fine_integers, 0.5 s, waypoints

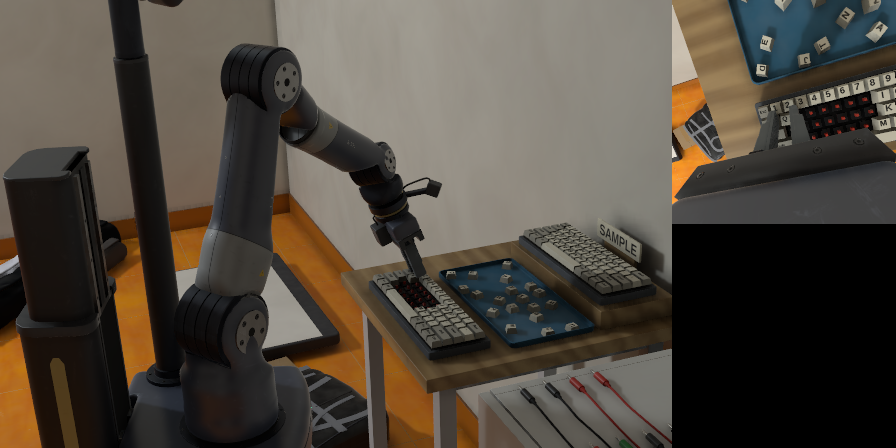R 365 348 47, 32 10 -94, 33 -94 1, 18. Camera 300 -1347 816, -4 93 -37, 100 2 -6
36478,34782,4707,-30029,-5145,-5283,1800

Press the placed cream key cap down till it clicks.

36474,34736,5368,-29982,-5119,-5197,600
